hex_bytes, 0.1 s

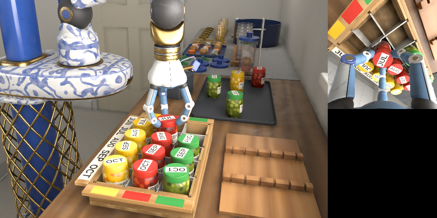R 8 327 715, 0 100 0, 18 0 -98, 42, tips 0 -28 147, 25 15 146, -26 15 146. Base. Camera 427, 0 39 92, 100 0 0

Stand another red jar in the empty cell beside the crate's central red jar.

80B7F9831800800800CF8800800800800800800800800800800800800
